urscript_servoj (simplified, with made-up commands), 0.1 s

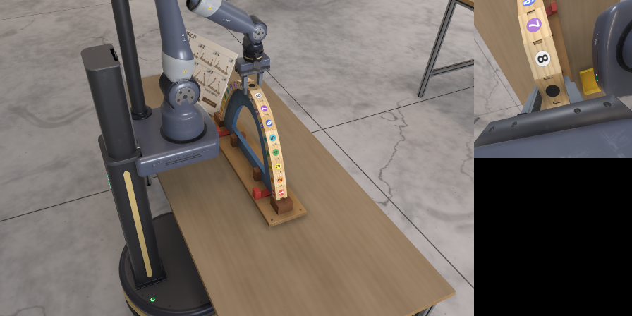R joints 0 4 120 0 56 -91, 319 2 355, 0 0 -100, -100 -2 0, 43. Torso joints 588. Base. Camera -226 -1152 1170, 29 69 -67, 92 -39 1
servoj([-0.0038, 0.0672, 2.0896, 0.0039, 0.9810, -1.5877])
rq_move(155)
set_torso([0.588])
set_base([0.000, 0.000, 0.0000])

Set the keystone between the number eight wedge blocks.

servoj([-0.0065, 0.0679, 2.0894, 0.0033, 0.9806, -1.5847])
rq_move(102)
